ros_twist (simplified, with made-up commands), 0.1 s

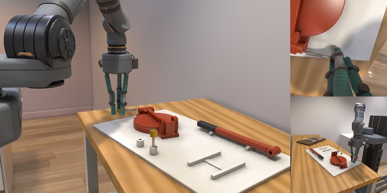R 460 292 51, 0 -1 -100, -45 -89 0, 21. Base. Camera 183 -650 353, 36 90 -25, 93 -37 0

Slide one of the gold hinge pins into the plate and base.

twist: {linear: {x: 0.000, y: 0.002, z: -0.006}, angular: {x: 0.01, y: -0.03, z: -0.07}}
gripper: {position: 0.012}
cmd_vel: {linear: {x: 0.000, y: 0.000}, angular: {z: 0.00}}
